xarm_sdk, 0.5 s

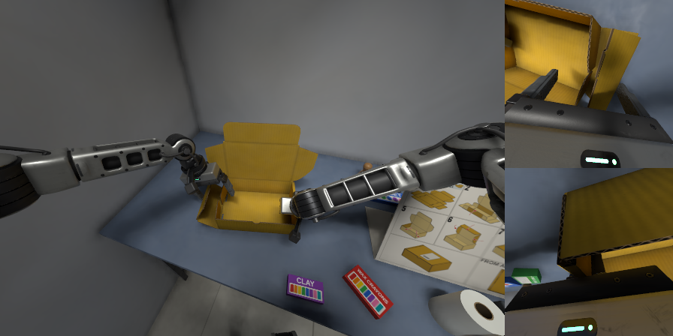R 432 -171 22, 47 -8 -88, 16 99 0, 9. L 474 95 77, -4 -30 -95, 15 94 -30, 108. Base. Head -4 45. Camera 120 -5 543, 71 -5 -70, -7 -100 0
right.set_servo_cartesian([432.1, -171.3, 21.6, 180.0, 28.7, 170.7])
right.set_gripper_position(70)
left.set_servo_cartesian([474.4, 94.5, 76.8, -162.3, 0.5, 171.4])
left.set_gripper_position(838)
base.move(0.0, 0.0, 0.0)
head.move(-4.1, 44.6)

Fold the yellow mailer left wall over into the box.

right.set_servo_cartesian([433.7, -172.1, 13.5, 179.8, 30.2, 170.3])
right.set_gripper_position(51)
left.set_servo_cartesian([469.7, 69.1, 114.4, -140.2, 0.3, 171.4])
left.set_gripper_position(830)
base.move(-0.1, 0.0, 0.0)
